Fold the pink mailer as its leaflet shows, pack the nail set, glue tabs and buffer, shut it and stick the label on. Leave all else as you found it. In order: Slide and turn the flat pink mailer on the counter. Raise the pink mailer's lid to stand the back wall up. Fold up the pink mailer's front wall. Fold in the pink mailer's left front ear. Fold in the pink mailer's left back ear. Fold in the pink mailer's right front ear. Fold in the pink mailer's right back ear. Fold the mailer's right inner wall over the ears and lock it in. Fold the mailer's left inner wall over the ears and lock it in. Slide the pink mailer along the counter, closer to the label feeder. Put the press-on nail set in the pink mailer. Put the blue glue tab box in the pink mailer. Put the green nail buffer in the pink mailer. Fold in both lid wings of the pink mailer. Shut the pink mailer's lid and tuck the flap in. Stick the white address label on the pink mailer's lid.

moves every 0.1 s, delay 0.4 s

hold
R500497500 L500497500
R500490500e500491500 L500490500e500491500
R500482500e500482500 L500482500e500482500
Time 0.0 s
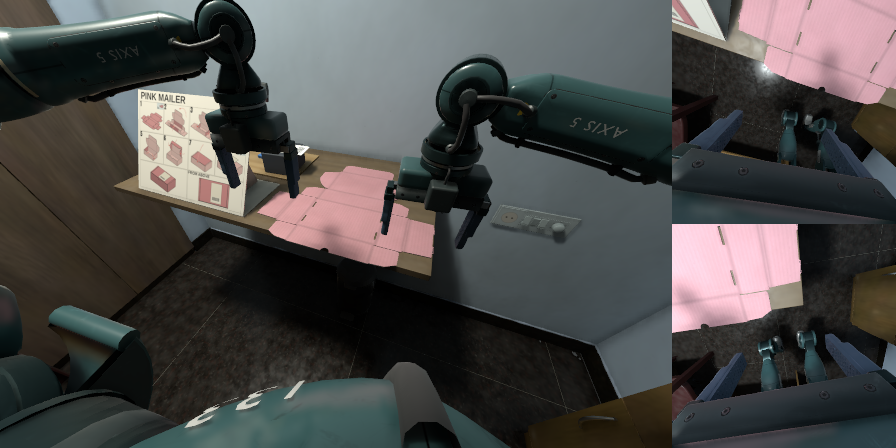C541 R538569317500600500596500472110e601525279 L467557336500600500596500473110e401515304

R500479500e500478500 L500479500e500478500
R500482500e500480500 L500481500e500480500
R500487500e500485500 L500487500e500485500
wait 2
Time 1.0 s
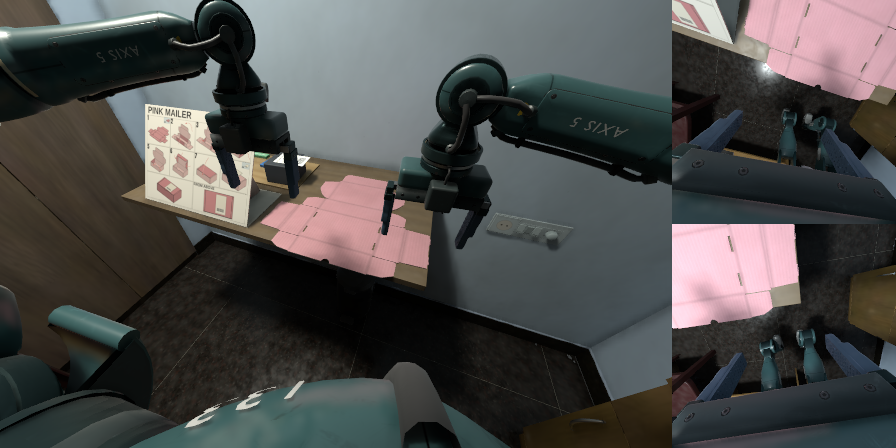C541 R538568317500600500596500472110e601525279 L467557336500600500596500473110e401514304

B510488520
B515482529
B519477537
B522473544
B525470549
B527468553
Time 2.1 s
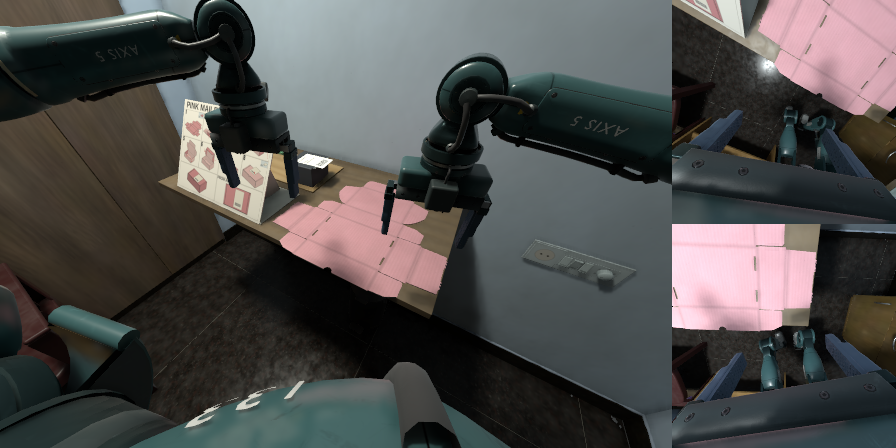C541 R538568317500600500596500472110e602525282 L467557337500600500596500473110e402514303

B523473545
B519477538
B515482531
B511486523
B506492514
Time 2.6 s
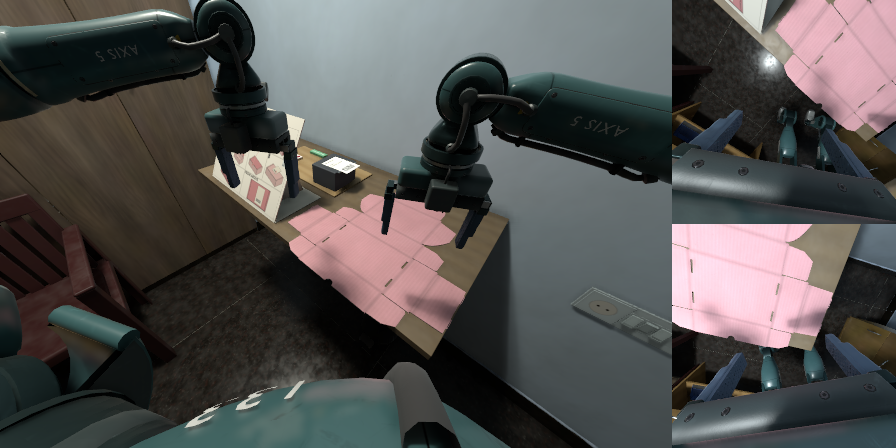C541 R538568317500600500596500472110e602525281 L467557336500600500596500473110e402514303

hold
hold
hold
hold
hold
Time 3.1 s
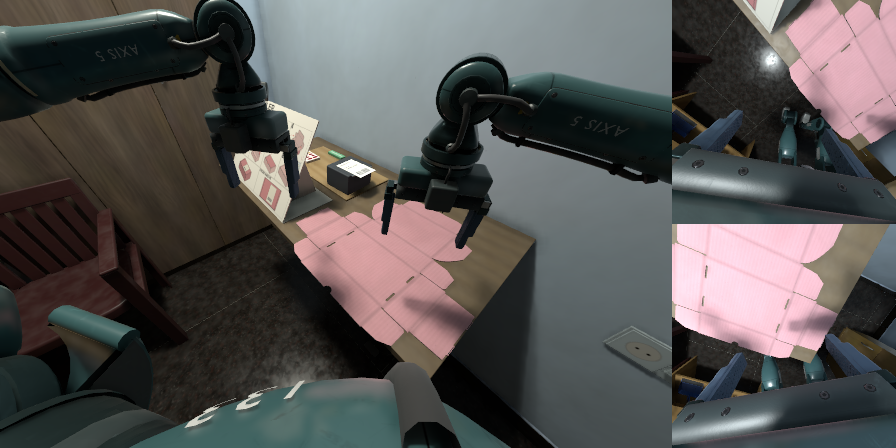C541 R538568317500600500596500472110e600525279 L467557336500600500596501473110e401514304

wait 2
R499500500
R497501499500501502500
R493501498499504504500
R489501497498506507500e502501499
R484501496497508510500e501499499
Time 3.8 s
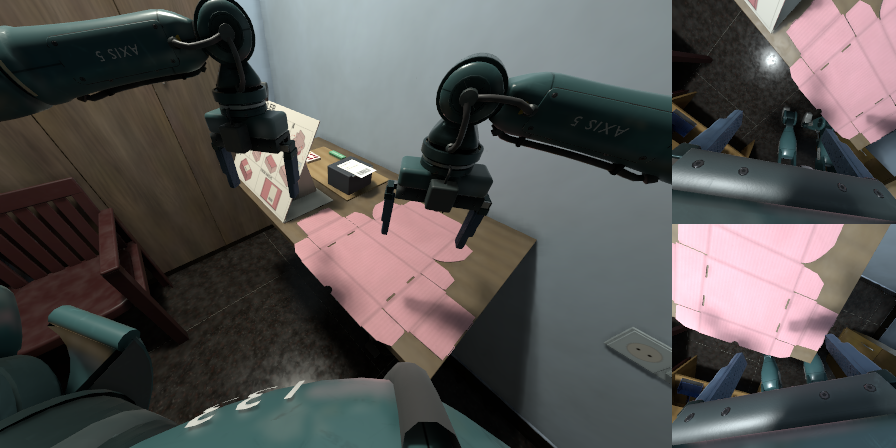C541 R538568317500600500596500472110e601525279 L467557336500600500596500473110e401514304

R479501494496510512500e502502499
R476500493494513514500e503504499
R472497492492516517500e503505499
R468494492490518519500e504505498
R466490492487521521500e504505498
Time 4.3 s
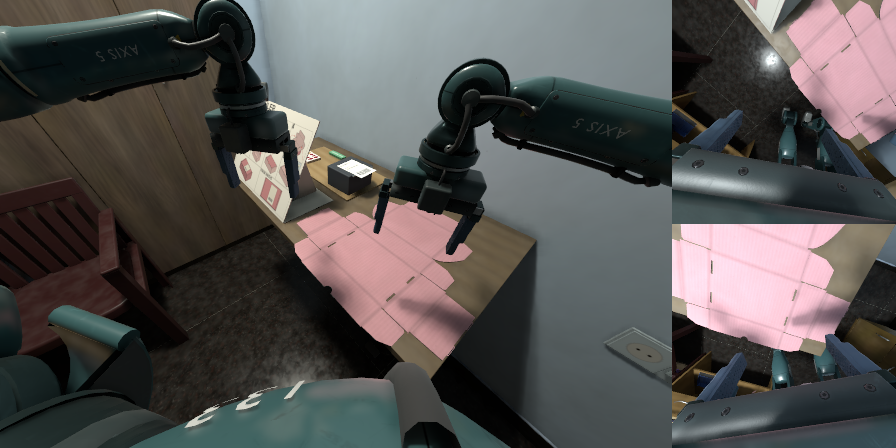C541 R532569316488599498592510462110e602526279 L467557336500600500596500473110e401514304

R464485493484523522500e505507498
R464480494481525523500e505508498
R464475497477528525500e507507496
R466469501472529526500e507507496
R471464506468530526500e505507497
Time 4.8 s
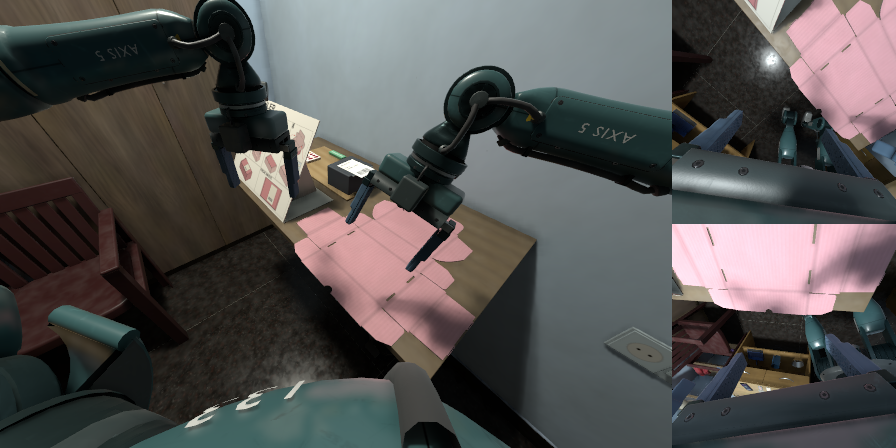C541 R515566312453588490566528430110e604529278 L467557336500600500596500473110e401514304

R476461513464531527500e508509495
R482459520460531528500e508510495
R490459527456530529500e508510495
R499461534453530530500
R508466540450529531500
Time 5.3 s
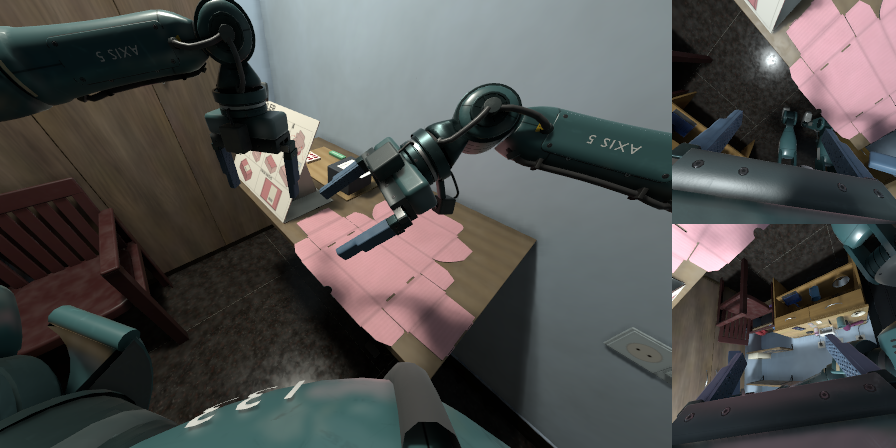C541 R497550312414550492509501400110e607532276 L467557336500600500596500473110e401514304

R515473544447528532500
R521481546445526534500
R526491545444525535500
R528502542443524536500
R529512537444523536500e501502499
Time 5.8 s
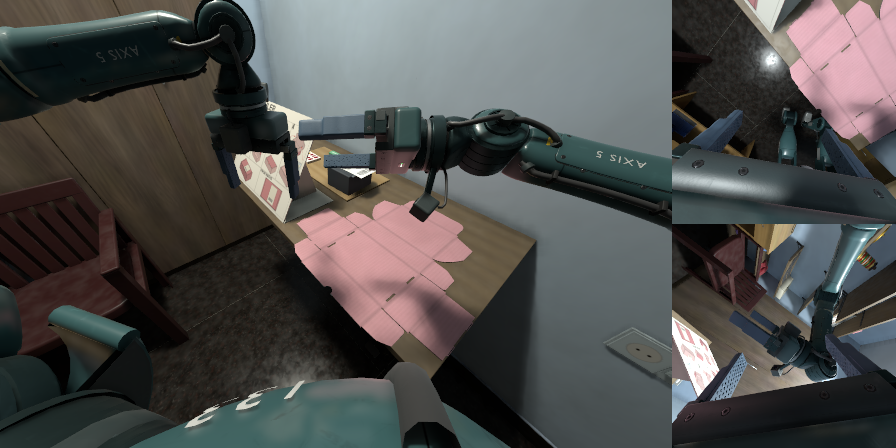C541 R496530330403502525483420443110e610537273 L467557336500600500596500473110e401514304

R529523530446522535500e501500499
R530532523448523534500e502498498
R529540515450525532500e501498499
R528546507451526530500e500498500
R527549497454527527500e500499500
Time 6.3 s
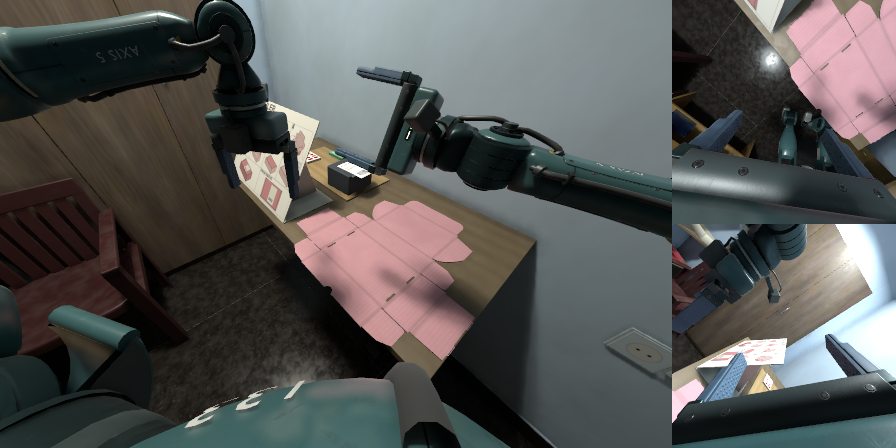C541 R510530352429497570542417538110e612538272 L467557336500600500596500473110e401514304

R526552488456529524500e500498500
R524551480459529520500e500498500
R522546474462529517500e500497500
R521542468465528513500e500498500
R520537465468527510500e500500500
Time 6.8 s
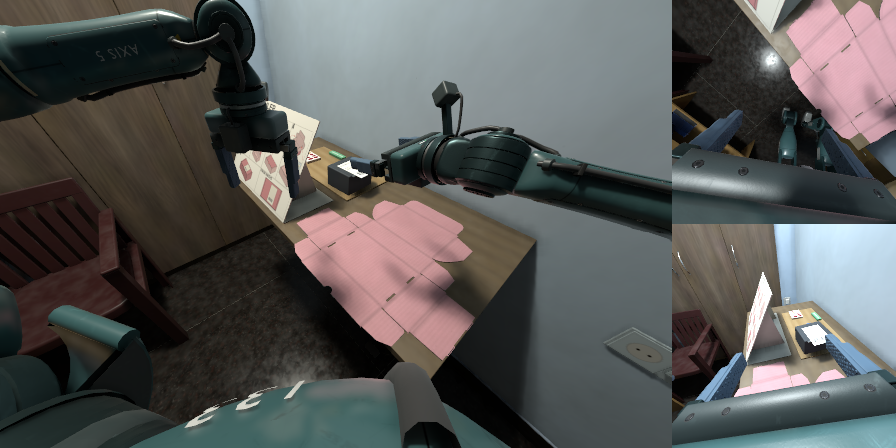C541 R526553356460538583591502542110e612538272 L467557336500600500596500473110e401515304

R518532463471526507500e500499500
R516527463474524504500e500498500
R514521464477521501500
R513516466480519500500
R511511470484516499500
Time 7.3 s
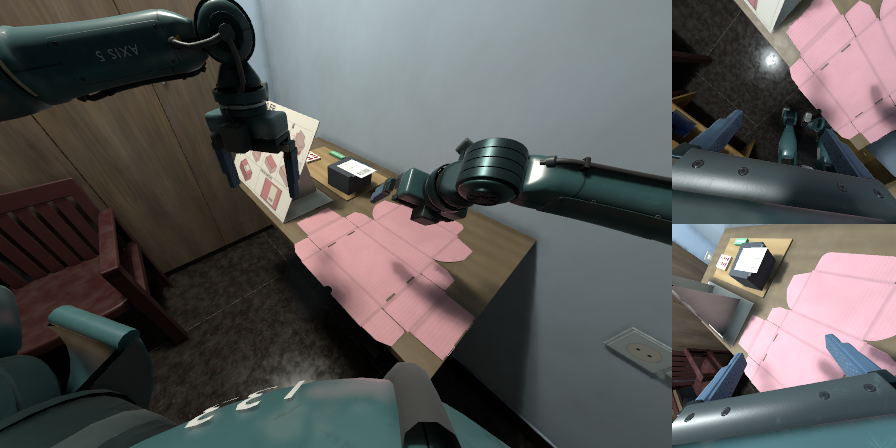C541 R537576340484579559590536476110e612537272 L467557336500600500596500473110e401514304

R510508474486514498500
R508506478489511498500
R506504483492508498500
R505503488494505498500
R502501494496503499500
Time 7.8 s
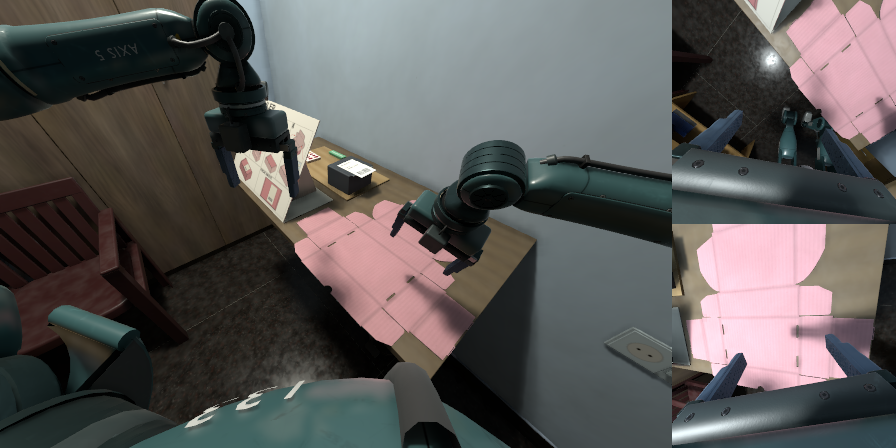C541 R545585321499596529573521434110e612537272 L467557336500600500596500473110e401514304

hold
R500500500
hold
hold
hold
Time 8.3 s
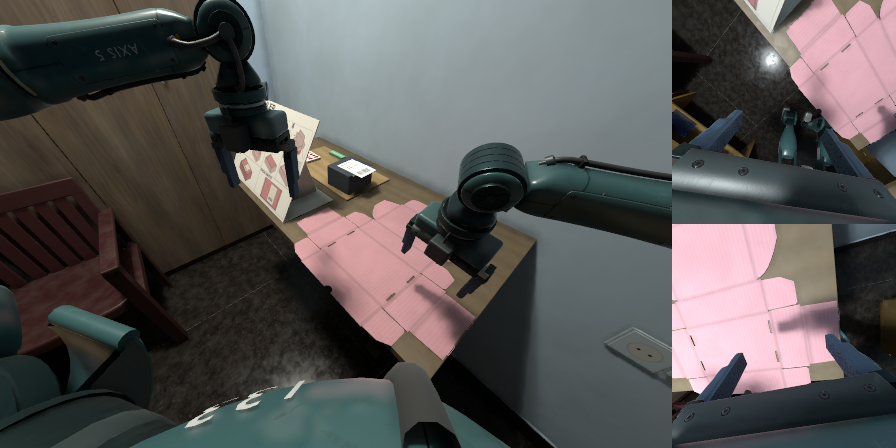C541 R547587314504599517564510424110e612536272 L467557336500600500596500473110e401514304

L501500499
L505501498499499498500
L510503496497497495500
L515504493495495493500
L520504490494493492500
L526504488492492490500e503501503
L530503485489490487500e504502504
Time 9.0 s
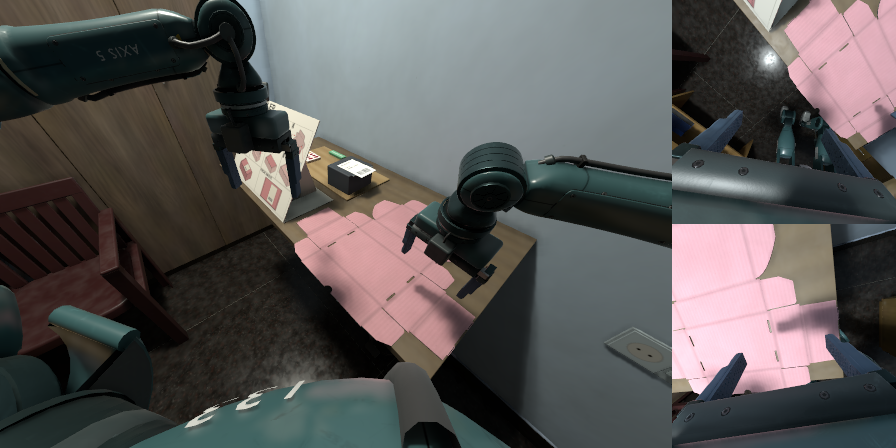C541 R547587314504599517565510424110e612536272 L470557335503600498597497475110e402515305

L534501483487487486500e503505505
L538499480484484485500e504507506
L542495479480482485500e504507506
L544490479476480484500e504508506
L546485479472478484500
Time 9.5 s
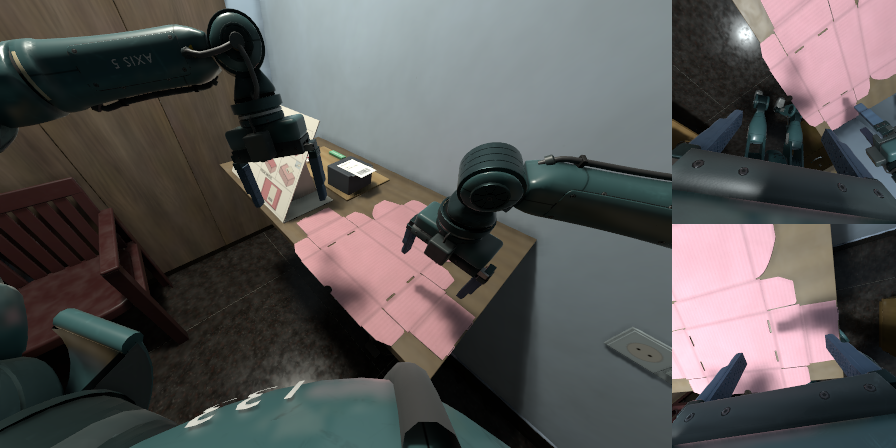C541 R547587314504599517565510424110e612537272 L484559328525596484596474495110e403517307

L546480481468475485500
L546475485463473487500
L545471491458472488500
L543468499454472490500
L539467508449471492500
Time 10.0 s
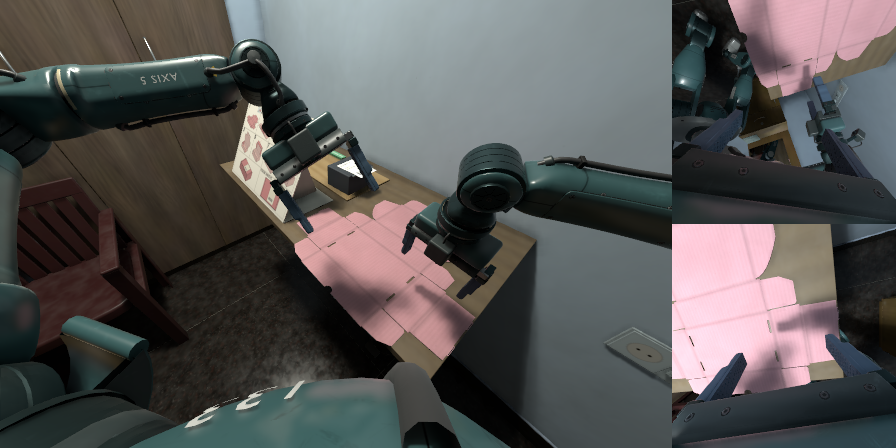C541 R547587314504599517565510424110e612537272 L508553317560570462578459548110e406521311

L535470518444470494500
L530476528440471495500
L524482537442472495500e507516506
L517486544452473493500e502511503
L507489546469472493500e500509501
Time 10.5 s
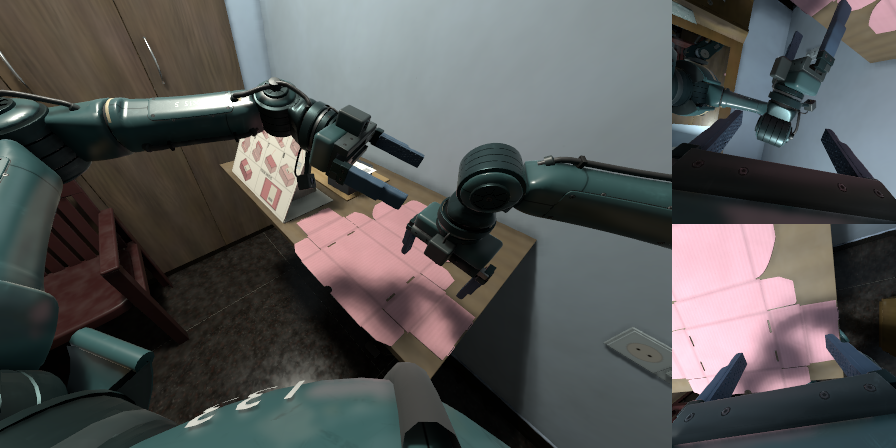C541 R547587314504599517565510424110e612537272 L531537318591520464533519593110e410529315

L498495547482471497500e497507499
L491502546488472502500
L486514541489474507500e495507498
L482524535488475512500e495506498
L479533527485478515500e498506499
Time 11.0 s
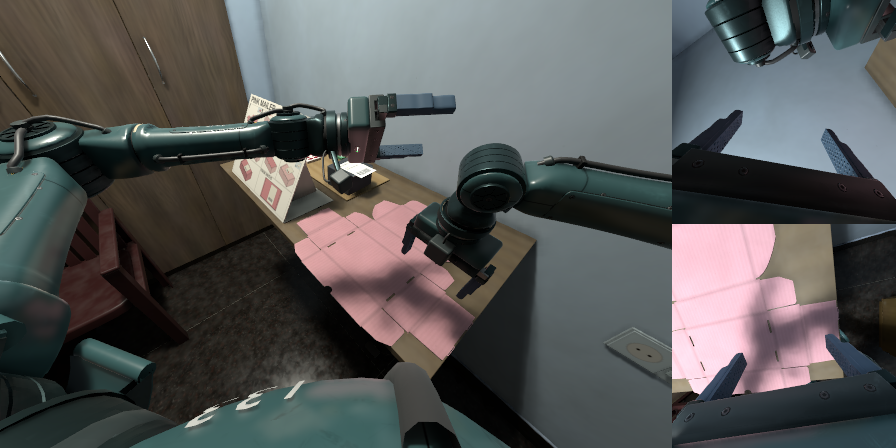C541 R547587314504599517565510424110e612537272 L538530341599495510498579561110e411534316

L479536522479480515500e502503501
L480538520471478512500e507503504
L481537517464476507500e511503506
L483537511460473504500e515504508
L488537503460472500500e519503509
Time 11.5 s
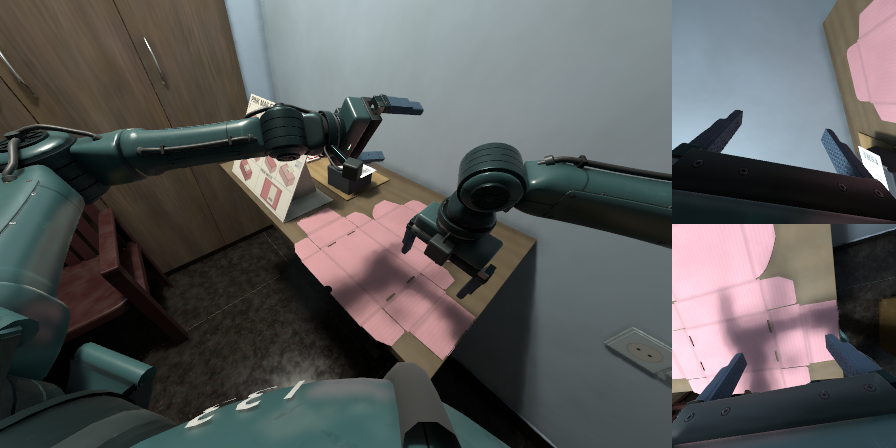C541 R547587314504599517565510424110e612537272 L528543359584524549459587528110e409537316

L496534497463473497500e520502509
L501530495467474495500e519502508
L502528493471475495500e518503507
Re499499500 L502526492474475496500e516503506
L502523491476475497500e515501505
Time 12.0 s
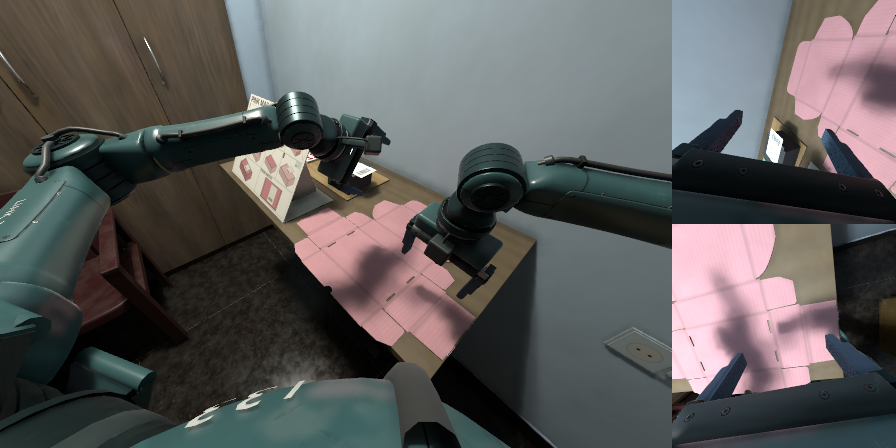C541 R547588314504599517565510424110e612537272 L521563363557565550462575446110e417539320

L502521491478475498500
L501518491480476499500
L501518490482478499500
L500516490484479500500
L500514490486480501500e512501504
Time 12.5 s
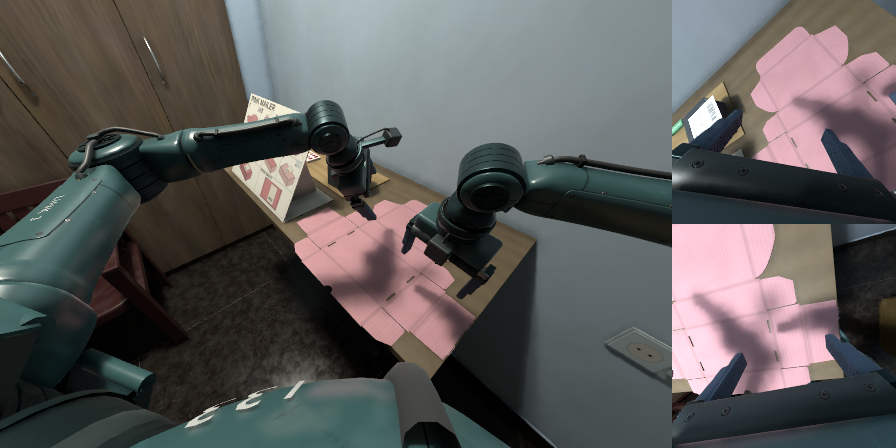C541 R547587314504599517565510424110e612536272 L522576359542583537503540408110e427540323

L500512490488482501500e511499503
L500511491489483501500e510500502
L500509492490485502500
L500508493492487502500
L500507493494489502500
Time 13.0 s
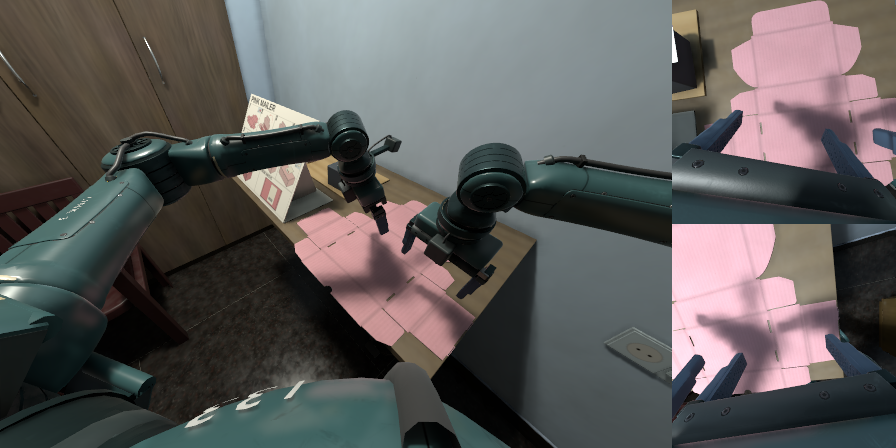C541 R547587314504599517565510424110e612536272 L522585353530592526540513409110e433542324

L499505495495491501500
L499503496496493501500
L500502497497495501500
L501502498
hold
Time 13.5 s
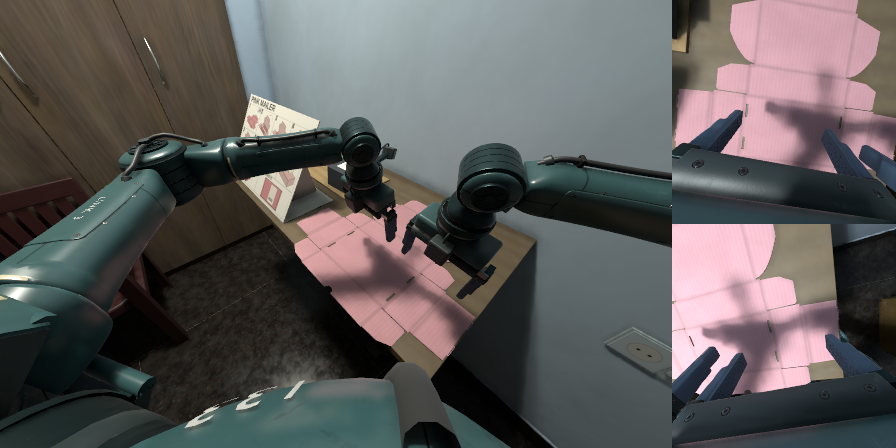C541 R547587314504599517565510424110e612536272 L522589349522596518560502420110e437543325

hold
hold
R500506500500500500486 L499513500
R500512500500500500472 L499526500
R500515500 L500532500
R500515500500500500468 L500529500
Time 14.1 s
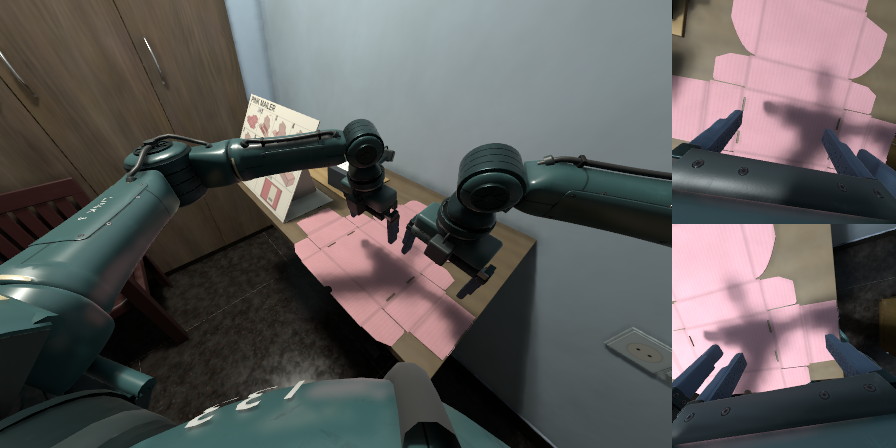C541 R547587314504599517565510424110e612536272 L522590349520597517564500423110e438543325

R500515500 L500518499
R500515500500500500472
R500515500 L500500500
R500515500500500500476
R500514500
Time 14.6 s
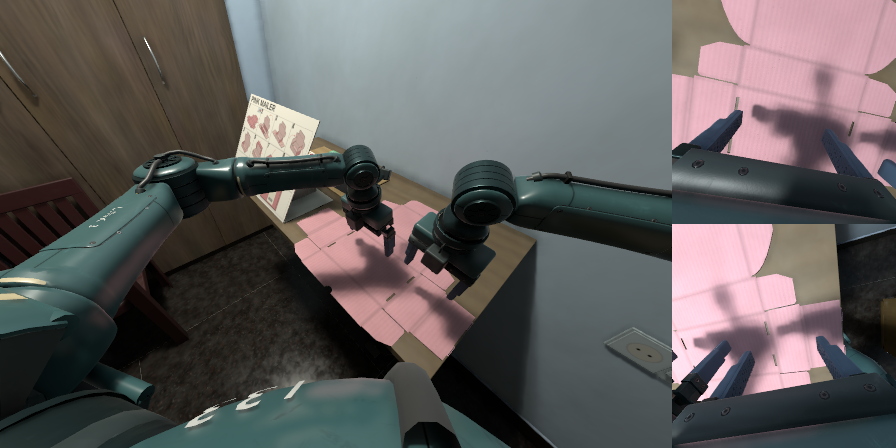C541 R547594314504599517565510424077e612540272 L522603348520597516564500423110e438550325

R500512500 L500500500
R500508500
R499504500
hold
R500500500
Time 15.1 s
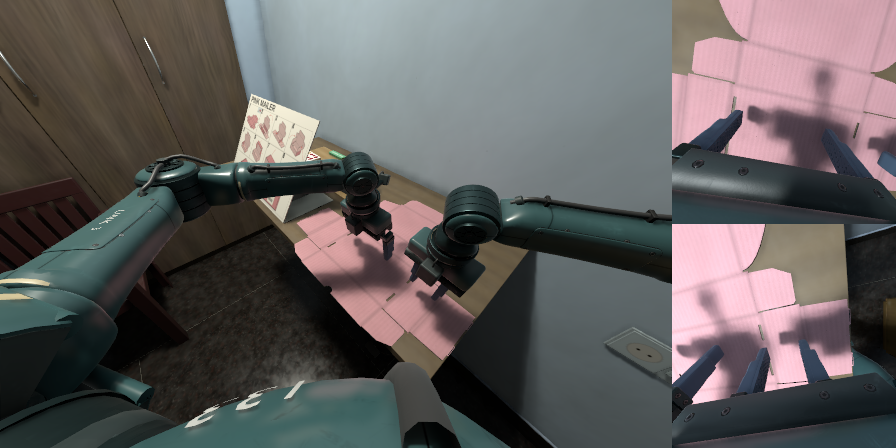C541 R547602314504599517565510424040e612544272 L522603348520597517564500423110e438550325

hold
hold
R501511499 L500512500
R501521499 L500523500e501509499
R501520500 L500523500e501508499
R501513500 L501515500500499500500e503504500
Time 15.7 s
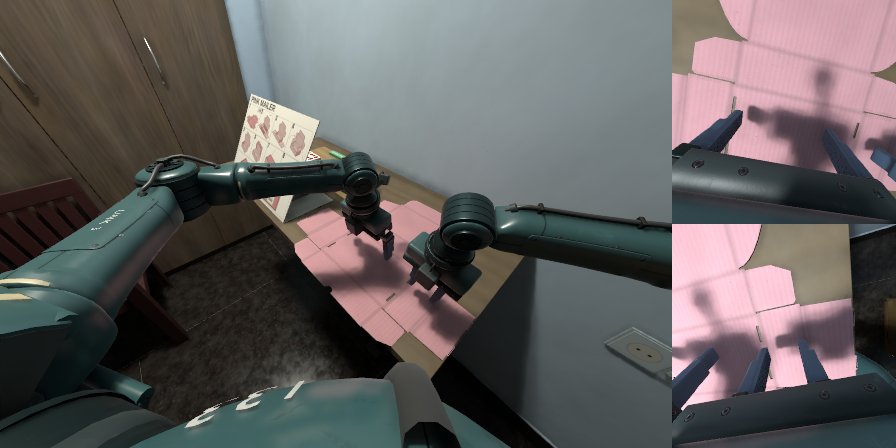C541 R547604314504599517565510424040e612544272 L522603348520597517564500423110e438550325

R505509499501497500500 L501510498499497500500e503504500
R509509499500495501500 L503510495499494501500
R515509499499493500500 L504510491499492501500
R519509500500492499500 L505510489498491501500
R521509500500491499500 L506511488498490501500
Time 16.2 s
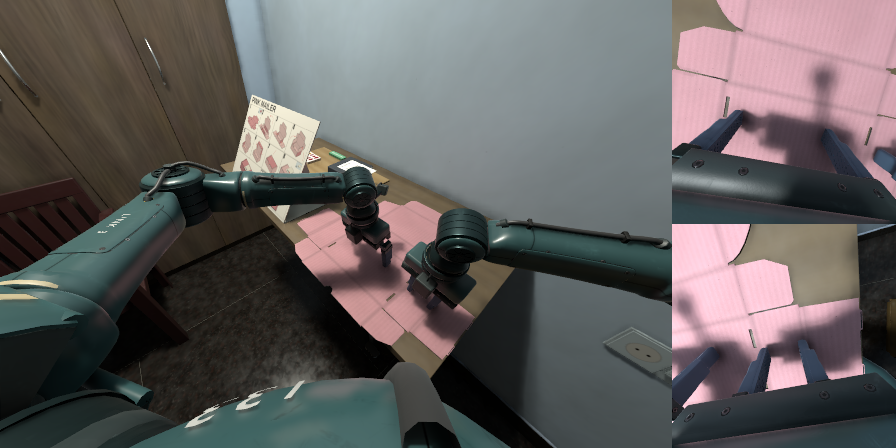C541 R548610314504598518566511426038e613548272 L523610349520596518564500424110e439552325

R523509500500490499500 L507511486498490501500
R524509501500489499500 L507511485498489501500
R524509501501489499500 L507511485498488501500
R524509501501488499500 L507511484498488501500
R523509502500488499500 L507511484498488501500
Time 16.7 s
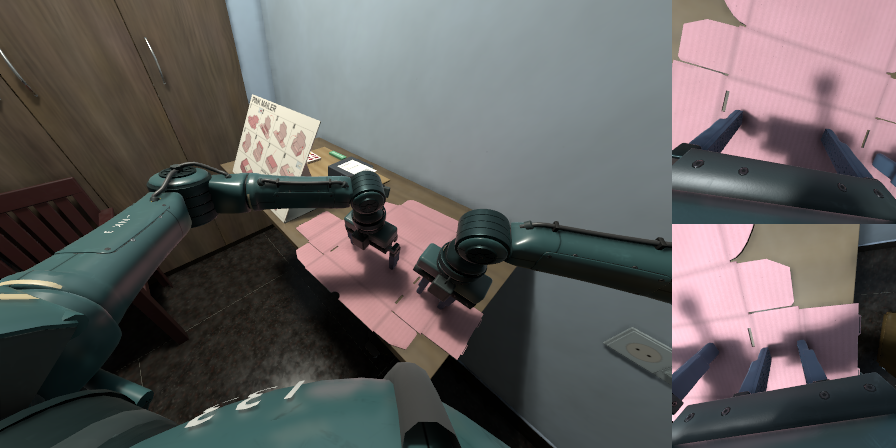C541 R555609314500599517576511436038e618547266 L525610345518596521576501435110e442553325

R523509502500488499500 L507511484498487501500
R523509503501488499500 L507511484498487501500
R522509502500488499500 L507510484498488501500
R521509503500488499500e507498488 L507510485498489500500
R520509503500489499500 L506510485498489501500
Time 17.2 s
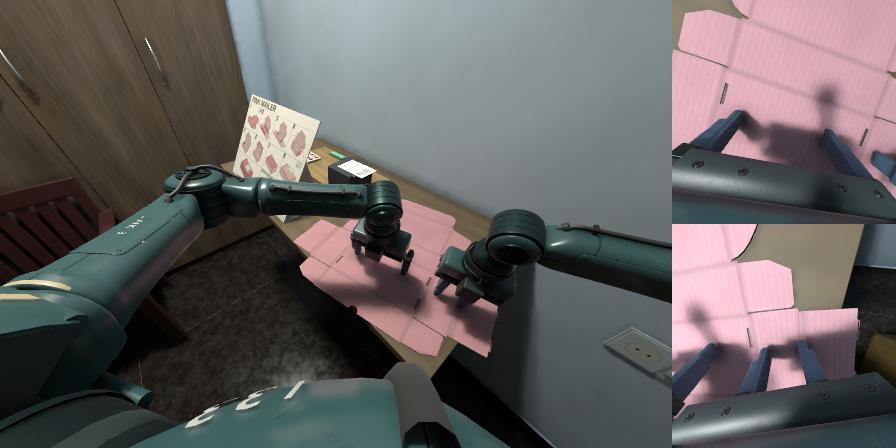C541 R564609314497598517588511454037e624547258 L529610338513596524588500452110e448554325

R519509503500490499500 L506510486498489501500
R517509503500490499500 L506510487498490500500
R515509503501491499500 L506510488498491500500
R514509503501492499500 L505511489498492501500
R513509502500494499500 L504510490498493500500
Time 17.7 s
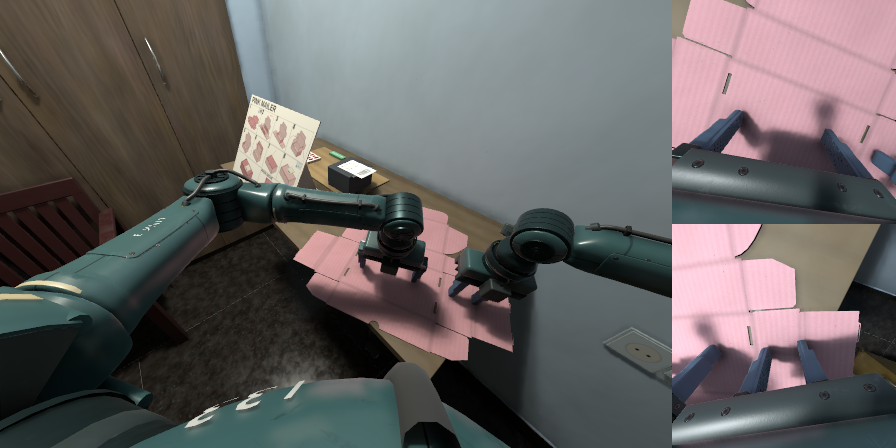C541 R571610315493598516596511473037e627545253 L532610331508596526596500471110e454555325

R510509502500497500500
R507507502500499500507 L501510496498498500500
R506497506
R506487512499500498517 L500510499
R504486524498500498500
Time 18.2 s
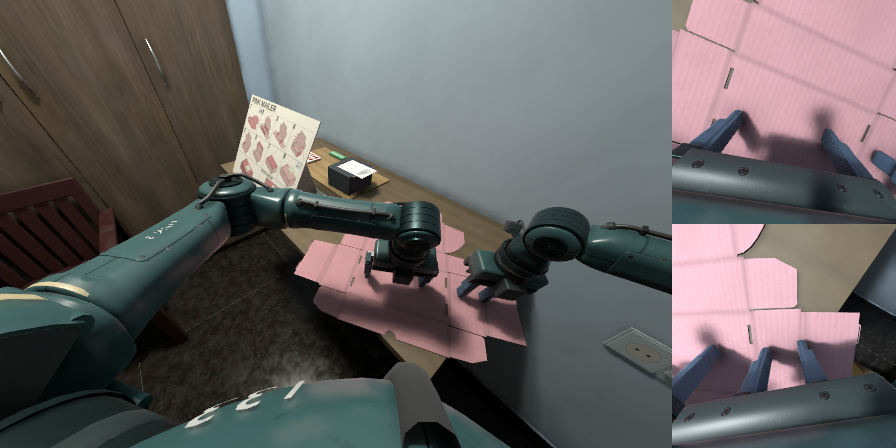C541 R575610315491598516598511485037e628545250 L534610327505596527599500483110e459557324

R500493535497499499518
R500499541496499499500e480497532
R501500542496500499519e477496533
R501500541497500499500 Le500502500
R500500541497500499519
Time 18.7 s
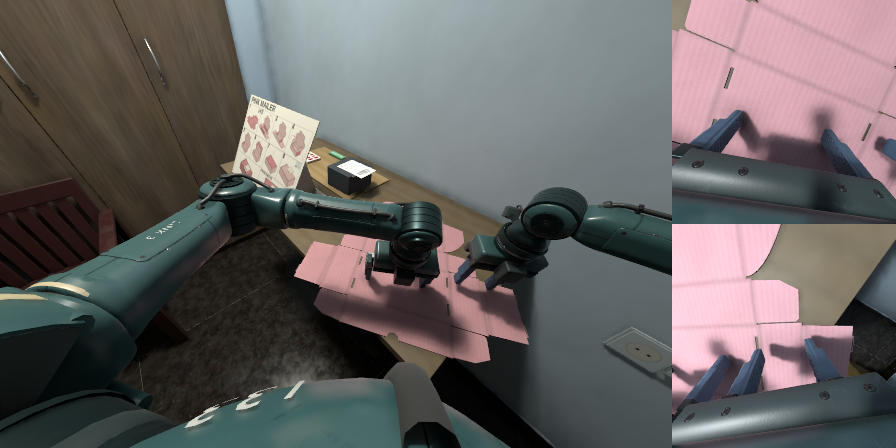C541 R576605324493599513598509485065e624544257 L534610326504596526599500483109e458557324

R501500542497500498500
R501501541496500498518
R501500538497500499500
R500500534498500499500
R500501523498500499500
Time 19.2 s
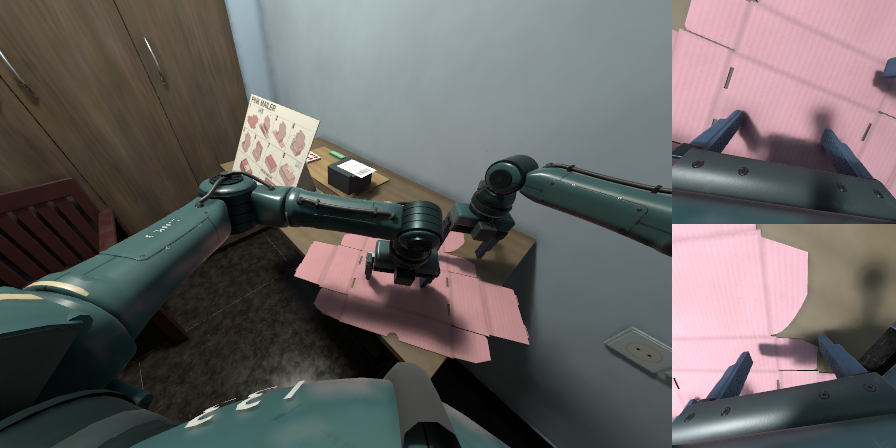C541 R576604347495600505599506485097e609543275 L534610326504596526599500483109e458555324

R500502512
hold
hold
hold
hold
